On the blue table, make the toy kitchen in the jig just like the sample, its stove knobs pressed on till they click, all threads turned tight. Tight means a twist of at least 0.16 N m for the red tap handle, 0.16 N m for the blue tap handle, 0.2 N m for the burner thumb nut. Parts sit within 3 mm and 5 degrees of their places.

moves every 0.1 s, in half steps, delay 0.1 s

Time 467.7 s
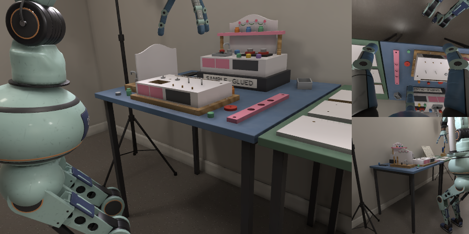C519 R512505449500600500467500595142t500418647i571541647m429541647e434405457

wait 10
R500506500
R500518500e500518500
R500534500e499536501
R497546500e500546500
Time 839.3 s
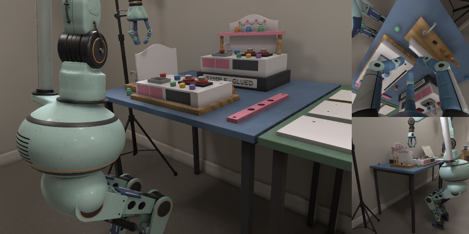C519 R458516572500600499556500583030t500477646i519512647m480511646e441423492

R437506606501488501500
R459536594501490501500
R497576568501492501500
R532604541
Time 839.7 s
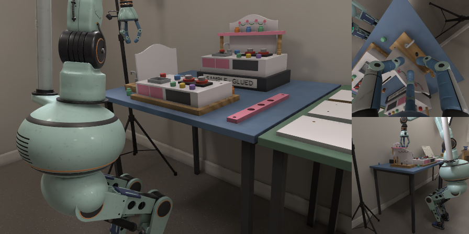C519 R446517593500600499548501587030t500477646i519512647m480511646e441429511

R551616521
R555608510
R549594507503498500500
R539580505
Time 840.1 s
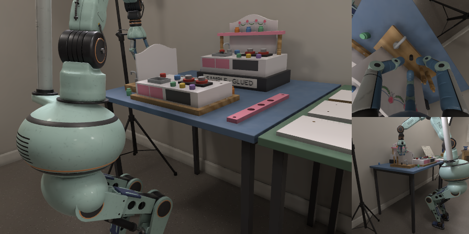C519 R454540599500600499547501588030t500477646i519512647m480511646e445436523

R530562503
R517542501
R506522500
R503510500
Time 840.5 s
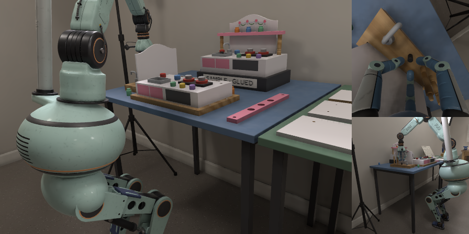C519 R461554600499600500546501589030t500477646i519512647m480511646e448441529

R501506501
R500504500
hold
hold
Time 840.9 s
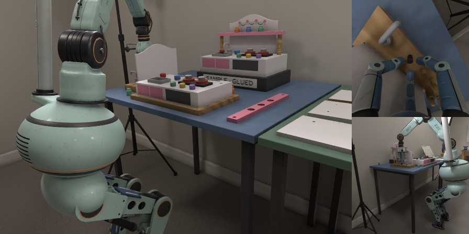C519 R461555600500600500546500589030t500477646i519512647m480511646e448442530

hold
R503516500500502500500t500501500i498498499m501499500
R504530499t500505498i493496497m506497498
R504530499t500502500i497498499m502499500
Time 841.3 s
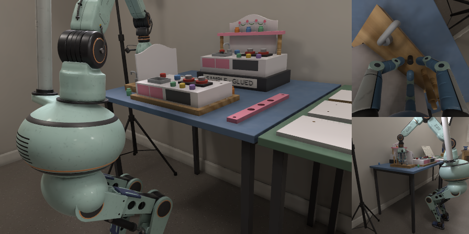C519 R461558600500600500547500588028t500477646i519511646m481511646e449442531

R501524499t500499501i502501501m499501501
R500512500
R500504500
hold
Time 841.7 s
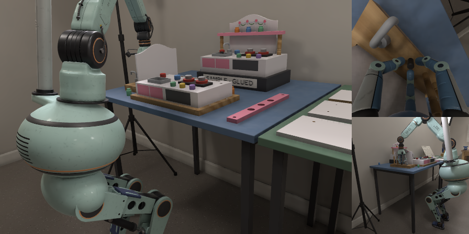C519 R462562600500600500547500588027t500478647i518511646m481511647e449444533

hold
Rt500506500i496497500m505497500
hold
Rt500506500i495497500m505497500
Rt500506500i495498500m505497500
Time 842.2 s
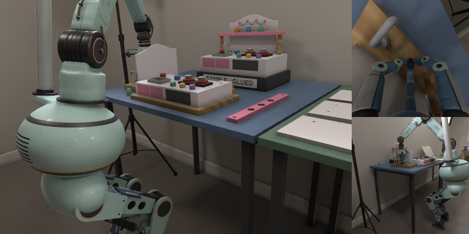C519 R462562600500600500547500588019t500483647i516509647m485509647e449444533

Rt500506500i495498500m505497500
Rt500506500i495497500m505497500
Rt500503498i496497498m504497498
Rt500508495i490494493m511494493
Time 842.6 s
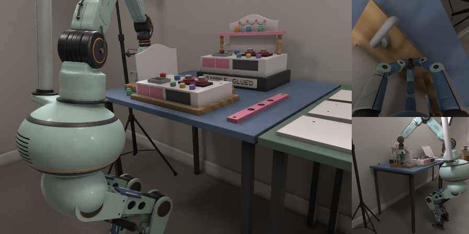C519 R462562600500600500547500588012t500487648i513508648m487508648e449444533

Rt500513492i484491489m516490489
Ri483491490m517490489
R500496500
R497476500
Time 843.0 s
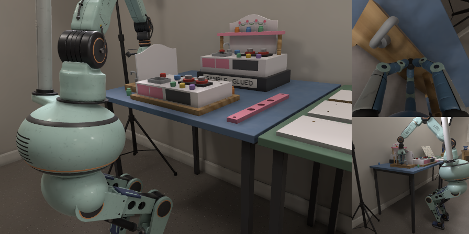C519 R462562600500600500547500588010t500488646i512507646m488507647e449444533

R494450500500504500500
R483420496500514500500
R471398494500522500500
R461384493500528500500
